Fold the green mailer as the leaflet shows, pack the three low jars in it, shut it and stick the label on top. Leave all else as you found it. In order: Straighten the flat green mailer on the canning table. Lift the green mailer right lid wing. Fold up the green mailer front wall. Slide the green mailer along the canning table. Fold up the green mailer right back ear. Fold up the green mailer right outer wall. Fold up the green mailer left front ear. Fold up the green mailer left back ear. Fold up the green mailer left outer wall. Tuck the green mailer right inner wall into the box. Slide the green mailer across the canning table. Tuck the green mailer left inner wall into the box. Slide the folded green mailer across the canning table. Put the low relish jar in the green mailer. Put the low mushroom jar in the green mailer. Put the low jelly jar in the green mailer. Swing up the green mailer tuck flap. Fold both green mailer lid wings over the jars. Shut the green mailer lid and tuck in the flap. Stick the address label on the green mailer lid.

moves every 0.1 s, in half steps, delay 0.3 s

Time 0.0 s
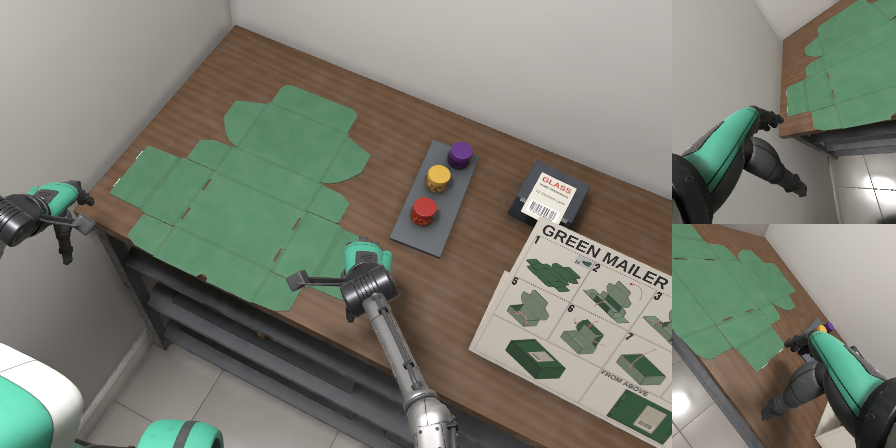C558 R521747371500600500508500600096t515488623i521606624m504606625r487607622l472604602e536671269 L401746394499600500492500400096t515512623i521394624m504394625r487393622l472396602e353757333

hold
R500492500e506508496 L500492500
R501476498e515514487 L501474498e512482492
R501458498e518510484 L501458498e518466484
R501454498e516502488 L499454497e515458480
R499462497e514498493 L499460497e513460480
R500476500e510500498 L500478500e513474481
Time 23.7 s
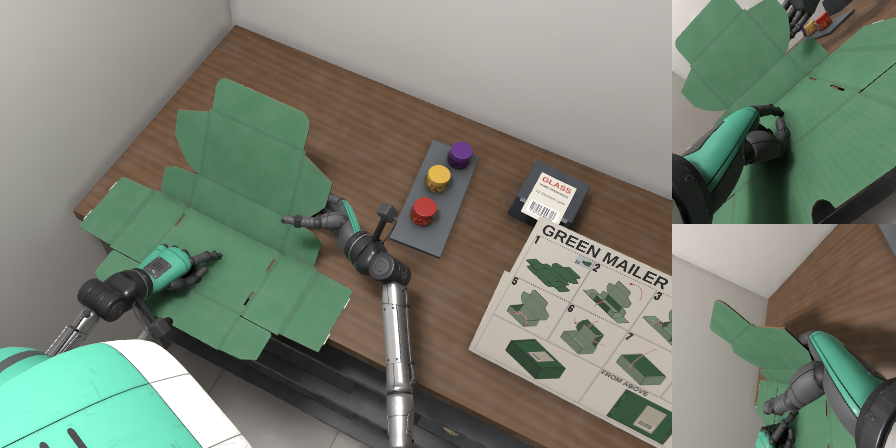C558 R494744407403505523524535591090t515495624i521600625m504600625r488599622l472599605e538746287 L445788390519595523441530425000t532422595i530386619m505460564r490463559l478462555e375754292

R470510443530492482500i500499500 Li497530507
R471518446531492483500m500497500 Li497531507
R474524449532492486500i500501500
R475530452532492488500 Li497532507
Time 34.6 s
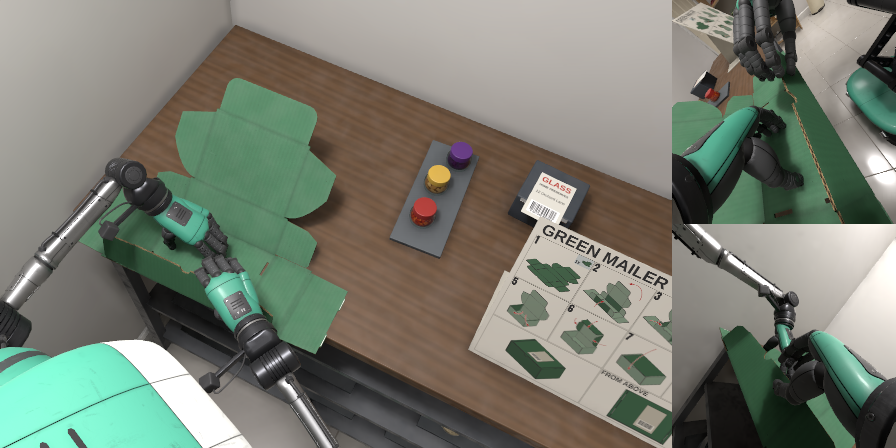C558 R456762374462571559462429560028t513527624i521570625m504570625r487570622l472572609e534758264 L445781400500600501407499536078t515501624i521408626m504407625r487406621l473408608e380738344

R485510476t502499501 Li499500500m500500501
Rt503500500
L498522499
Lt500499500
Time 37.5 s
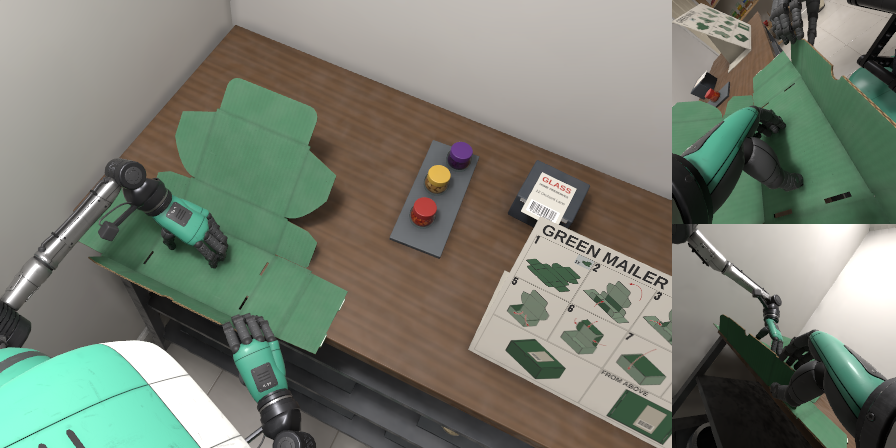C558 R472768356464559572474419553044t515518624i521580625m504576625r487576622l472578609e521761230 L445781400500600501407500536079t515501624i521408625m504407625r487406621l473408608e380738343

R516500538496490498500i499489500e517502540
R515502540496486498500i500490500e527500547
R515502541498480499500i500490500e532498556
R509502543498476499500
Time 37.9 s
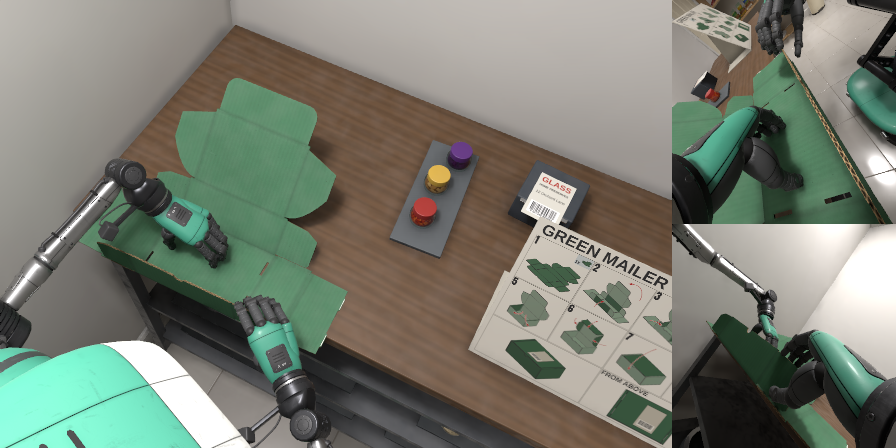C558 R476767364461560570472420552049t515516624i521583625m504578625r487578622l472580609e524762238 L445781400500600501407500536079t515501624i521408625m504407625r487406621l473408608e380738343

R504504545499476497500
R496504549499474497500t496503500
R486504546500472500500t494505500
R479504543500472500500t494506500m500499500r500496500l500496500e504486574 L497522497
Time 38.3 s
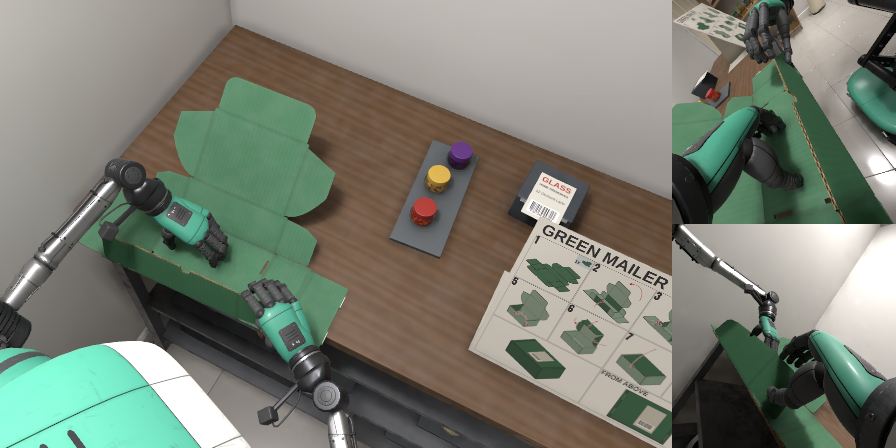C558 R478766371451560563464420548049t519512625i521576625m504578625r487578622l472580609e530761250 L445781401500600501407500536079t515502624i520407625m503408625r487406621l473408608e380738343

R469502536501472498500t495511499i501498500m500498499r500493500l500493500e512480571
R462500531501474498500e503482567
R456500524501476498500e491486555 Lt501496501
R455496517503480499500t495510499i500504500r500506500l500506500e486490542
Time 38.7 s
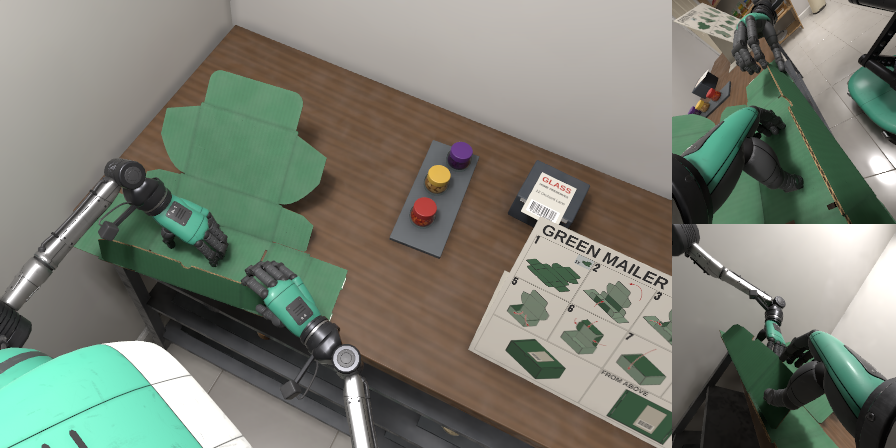C558 R476765377440560552455420541050t521509625i520571625m504577625r487576622l472578609e532758264 L445781401501600501407500536079t514503624i520408625m503411625r487406621l473408608e380738343

R460490506502486501500t497501500i500507501m500502501
R463492499500490500500
R469492495
R483496495500500500500i500501500
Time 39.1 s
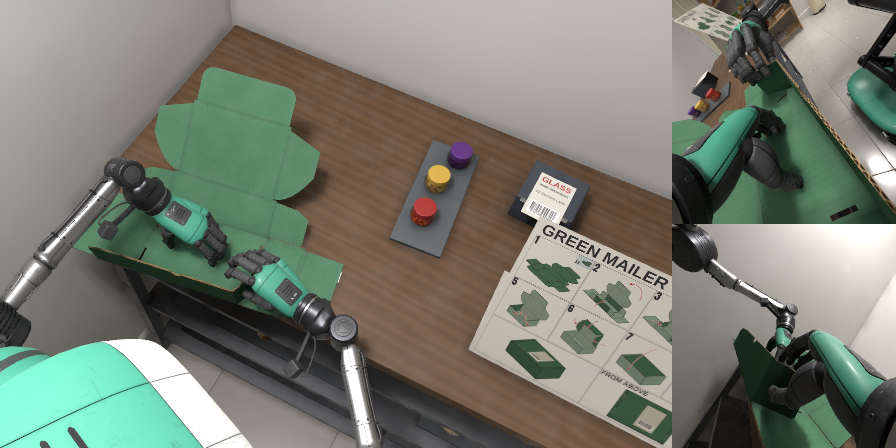C558 R468764381433561543449420533043t516516624i521573625m504576625r487575622l472577610e530756273 L445781401500600501407500536078t514502624i520409625m504410625r487406621l473407608e380738343

R509496491500506500500t501503500
R532496486500512500500t501503500
R544496476499520502500t502503500
R545494463500526500500e515516421
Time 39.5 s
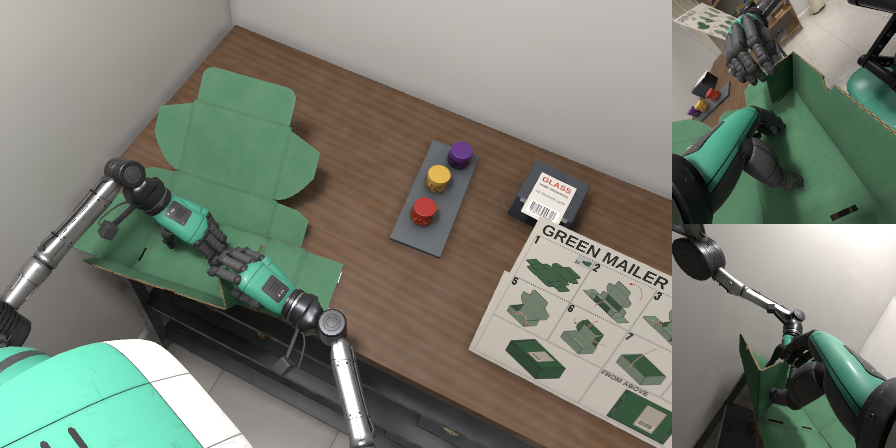C558 R464763379432561541448421532049t513514624i521578626m504578625r487578622l472580609e530756273 L445781401500600501407500536078t514502624i520409625m504410625r487406621l473407608e380738343

R536482444500530500500t501500500e520510404
R525470434500530500500
R511476455502518501500t500499500
hold
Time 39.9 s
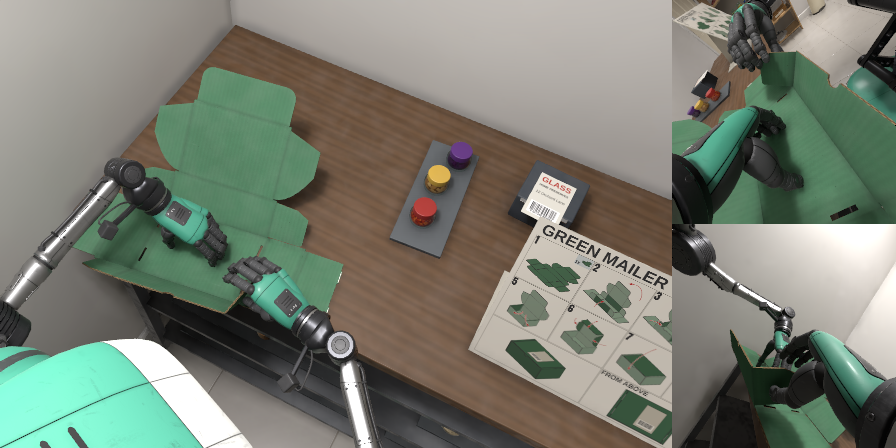C558 R473761373440561552454421540045t515517624i521578626m504578625r487578622l472580609e535759256 L445781401500600501407500536078t514502624i520409625m504410625r487406621l473407608e380738343

hold
hold
R534504528481504513500t500503500i500497500m500497500r500497500l500498500
R565508555465512526500t500505500i500494500m500495500r500494500l500496500
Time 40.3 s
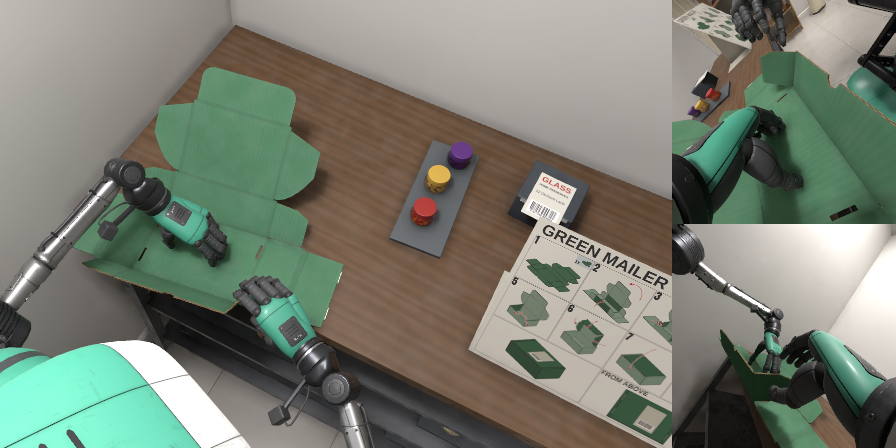C558 R476757365446560559459420544046t515516624i521578626m504578625r487578622l472580609e538758248 L445781401500600501407500536078t514502624i520409625m504410625r487406621l473407608e380738343

R574510570455516528500m500495500l500496500
R563514569451516522500t500504500i500495500m500495500r500495500l501495500
R554516570450518515500t500499500i500499500m500499500
R548516569451522511500t500506499i500496499m500498499l500497500
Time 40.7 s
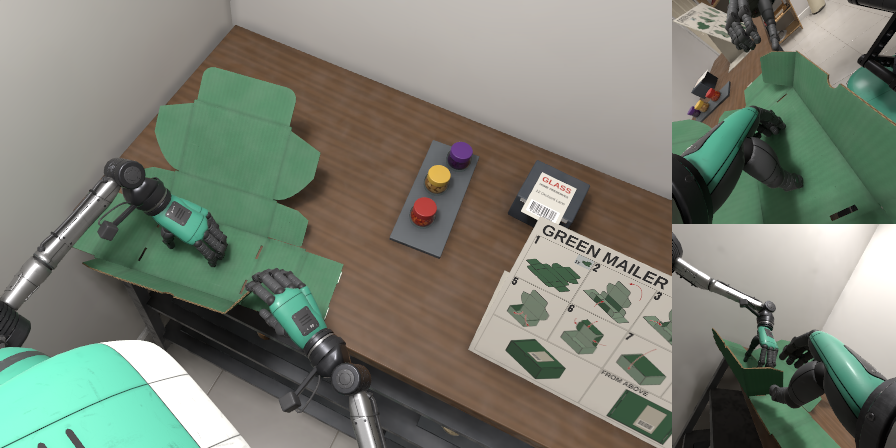C558 R484758372441563551471425559039t515520624i521574626m504574625r487574622l472577609e541757255 L445781401500600501407500536078t514502624i520409625m504410625r487406621l473407608e380738343

R542516569451528507500t500501500i500499500m500499500
R536516566453530503500t500503500i500497500
R533516563456534500500t501507499i500496499m500497500
R529516559456536500500t500501500i500501500m500499500
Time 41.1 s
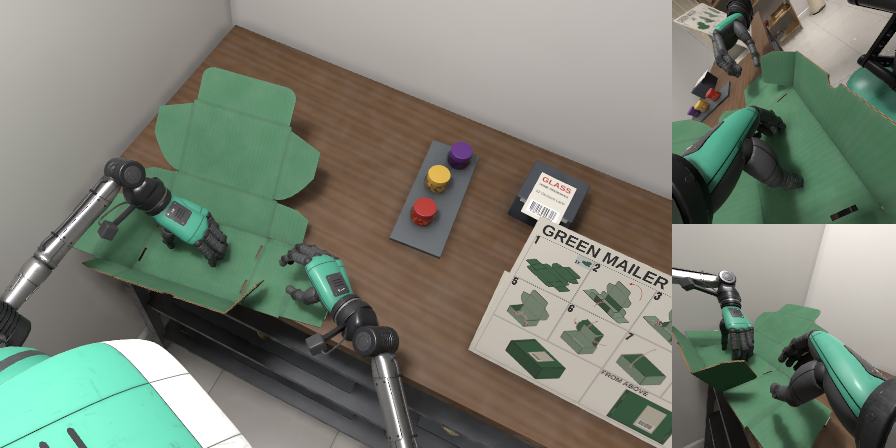C558 R494761384440571536486446583034t515522624i521570625m504571625r487571622l473573609e545753265 L445781401500600501407500536078t514502624i520409625m504410625r487406621l473407608e380738343

R528516556459540499500t500499500i500502500e487472564
R526516555462542496500m500501500e500458565
R524520554467544496500e493456565
R518522554469546497500e472462564
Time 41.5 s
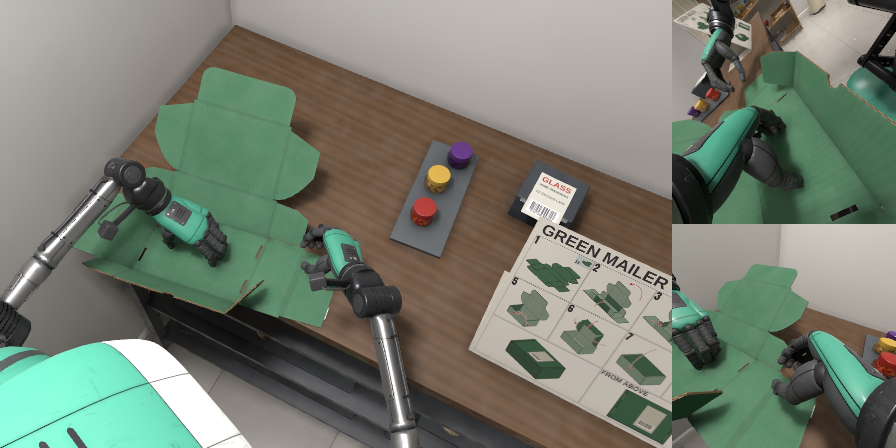C558 R502765398446581523512481597026t515527624i521568625m504569625r487570622l472572609e540747283 L445781401500600501407500536078t514502624i520409625m504410625r487406621l473407608e380738343

R497524551474542499500e453468562
R475522546478536501500e444468558
R458516536487524501500e454470545
R452508525495512502500e474476530
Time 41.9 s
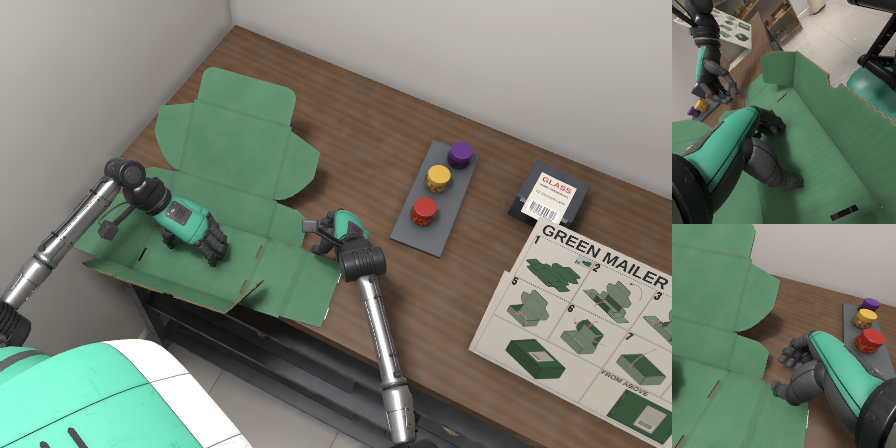C558 R507769408454587518540502592030t515524624i521569625m504570625r487570622l472572609e538740293 L445781401500600501407500536078t514502624i520409625m504410625r487406621l473407608e380738343

R463500510506502507500e501490507
R476496500511494514500e521506487
R489498491518488519500e531522470
R498500486521484522500
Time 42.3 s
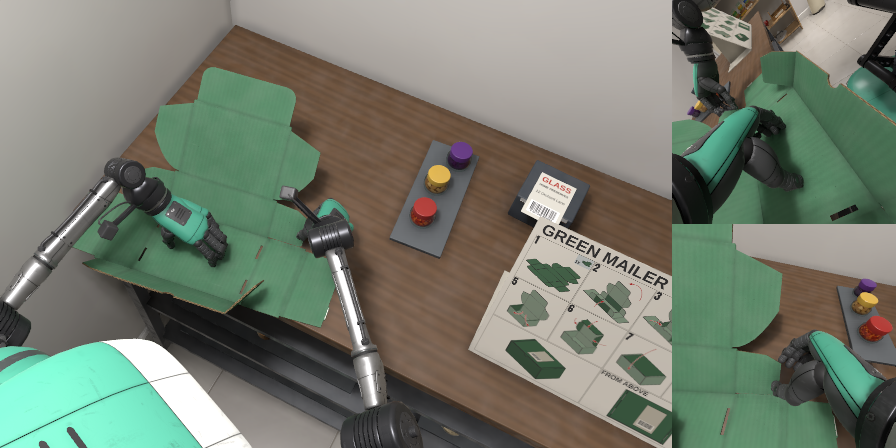C558 R499772416456588518556511582030t515524624i521570625m504570625r487570622l472572609e529734303 L445781401500600501407500536078t514502624i520408625m504410625r487406621l473407608e380738343

R503498484524484526500
R502498481523486523500
R501498478520488520500
R496498474515490515500
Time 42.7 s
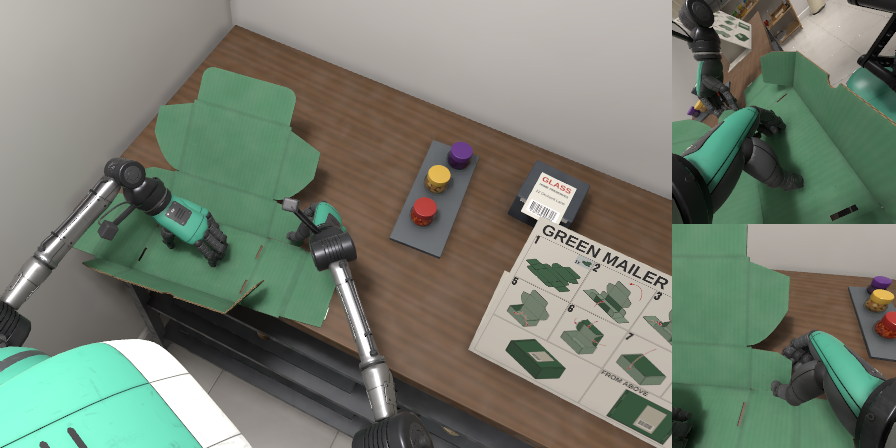C558 R496771414444580524548508587030t515524624i521570625m504570625r487570622l472572609e534737298 L445781401500600501407500536078t514502624i520408625m504410625r487406621l473407608e380738343

R491500470509494510500
R487502466506496507500
R483504464i500498500
R480508465
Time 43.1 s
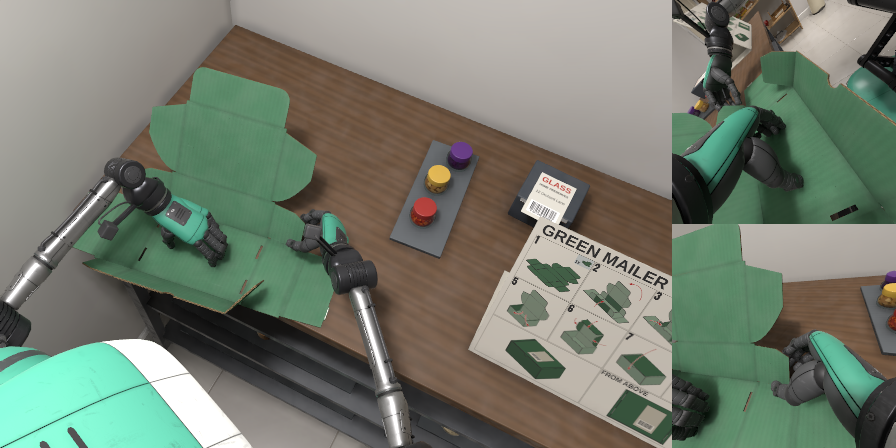C558 R495770408430566528539501592031t515524624i521571625m504570625r487570622l472572609e540744288 L445781401500600501407500536078t514502624i520408625m504410625r487406621l473407608e380738343

R477506468i500497500
R473504473
R467500477i500496499
R462500483
